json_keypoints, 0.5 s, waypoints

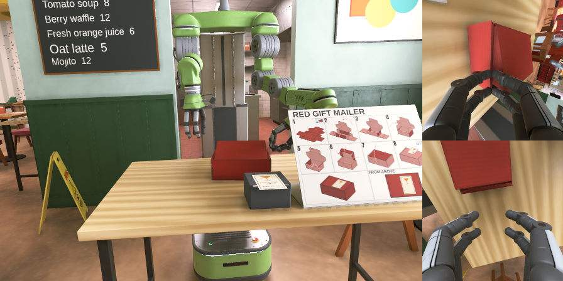R 462 -180 171, 1 4 -100, 94 -33 0, 46, tips 18 -31 146, 18 31 146, -18 31 147, -18 -31 146. L 485 120 106, -16 -71 -68, -13 -67 73, 0, tips 18 6 147, 18 -8 147, -18 -7 147, -18 6 147. Base. Camera 1498 -201 368, -97 7 -22, 8 100 -4
{"right": {"points": [460.8, -184.3, 290.7, 431.3, -168.6, 170.8, 493.7, -190.6, 170.9], "thumb": [18.4, -31.2, 146.5], "index": [18.4, 31.0, 146.4], "middle": [-18.4, 30.8, 146.8], "ring": [-18.4, -30.7, 146.4]}, "left": {"points": [503.8, 205.5, 187.6, 483.3, 113.1, 113.1, 485.9, 126.5, 98.5], "thumb": [18.3, 5.6, 146.7], "index": [18.4, -7.5, 147.0], "middle": [-18.4, -7.5, 146.9], "ring": [-18.4, 5.5, 147.0]}, "base": [0.0, 0.0, 0.000]}

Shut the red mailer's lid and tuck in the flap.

{"right": {"points": [413.2, -53.4, 287.2, 404.3, -46.3, 163.2, 467.1, -63.7, 175.5], "thumb": [18.4, -30.6, 146.9], "index": [18.4, 31.9, 146.9], "middle": [-18.4, 31.8, 146.5], "ring": [-18.4, -31.7, 146.9]}, "left": {"points": [503.3, 204.8, 178.7, 482.9, 108.5, 109.4, 485.5, 121.2, 93.9], "thumb": [18.3, 1.2, 145.5], "index": [18.4, -1.9, 144.6], "middle": [-18.4, -1.5, 144.7], "ring": [-18.4, -1.0, 144.7]}}
